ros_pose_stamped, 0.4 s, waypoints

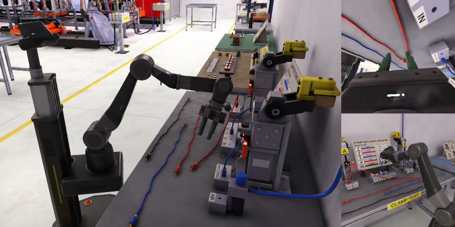R 550 -244 944, -38 -25 -89, 55 -83 0, 40. Base. Camera 249 -1300 1548, 13 90 -42, 99 -14 -1
pose: {position: {x: 0.5503, y: -0.2437, z: 0.9439}, orientation: {x: 0.930, y: 0.280, z: -0.227, w: 0.067}}
gripper: {position: 0.0402}
base: {forward: 0.0000, left: 0.0000, turn_left: 0.000}

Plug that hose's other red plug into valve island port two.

pose: {position: {x: 0.4884, y: -0.3443, z: 0.9153}, orientation: {x: 0.848, y: 0.371, z: -0.347, w: 0.153}}
base: {forward: 0.0000, left: -0.0002, turn_left: 0.000}
